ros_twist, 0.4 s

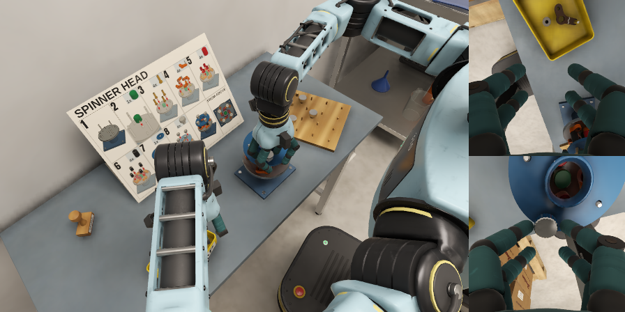R 351 56 163, -7 3 -100, -45 -89 0, 29, tips 18 -22 131, 19 22 132, -19 23 131, -19 -22 131. L 386 275 175, 0 0 -100, 91 -42 0, 46, tips 19 31 131, 19 -31 131, -19 -32 131, -19 31 131. Base. Camera 184 406 739, 36 -44 -82, -82 -57 -5

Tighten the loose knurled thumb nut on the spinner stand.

right_twist: {linear: {x: 0.000, y: 0.002, z: 0.001}, angular: {x: 0.01, y: 0.00, z: -0.01}}
right_gripper: {position: 0.019}
right_thumb: {thumb_x: -0.001, thumb_y: 0.013, thumb_z: 0.000}
right_index: {index_x: 0.000, index_y: -0.015, index_z: 0.000}
right_middle: {middle_x: 0.000, middle_y: -0.014, middle_z: 0.002}
right_ring: {ring_x: 0.000, ring_y: 0.013, ring_z: 0.002}
left_twist: {linear: {x: 0.000, y: 0.000, z: 0.000}, angular: {x: 0.00, y: 0.00, z: 0.00}}
left_gripper: {position: 0.046}
left_thumb: {thumb_x: 0.000, thumb_y: 0.000, thumb_z: 0.000}
left_index: {index_x: 0.000, index_y: 0.000, index_z: 0.000}
left_middle: {middle_x: 0.000, middle_y: 0.000, middle_z: 0.000}
left_ring: {ring_x: 0.000, ring_y: 0.000, ring_z: 0.000}
cmd_vel: {linear: {x: 0.000, y: 0.000}, angular: {z: 0.000}}
